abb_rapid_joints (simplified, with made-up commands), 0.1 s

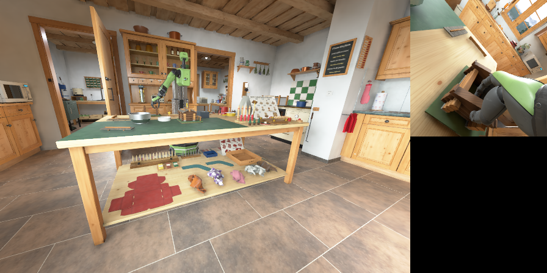R joints 19 38 65 -100 79, 388 -555 866, -23 10 -97, -22 -97 -5, 32, tips 15 23 124, 24 70 125, 7 71 126, -10 41 63. Torso joints 780. Base. Camera 2112 -1033 988, -79 55 -27, 57 82 2
MoveAbsJ [19.3,38.2,65.4,-100.1,79.4], v10, fine, tool0;
g_MoveTo 31.8;
Set_thumb [15.4,23.3,124.4];
Set_index [23.8,69.7,125.3];
Set_middle [6.7,70.5,125.7];
Set_ring [-9.9,41.0,62.8];
Set_torso [780.2];
Set_base [0.0,0.0,0.0];

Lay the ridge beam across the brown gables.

MoveAbsJ [19.3,38.5,66.1,-100.9,79.1], v40, fine, tool0;
Set_thumb [15.5,23.0,124.4];
Set_index [23.8,69.8,125.3];
Set_middle [6.7,70.6,125.7];
Set_ring [-9.9,40.3,65.7];
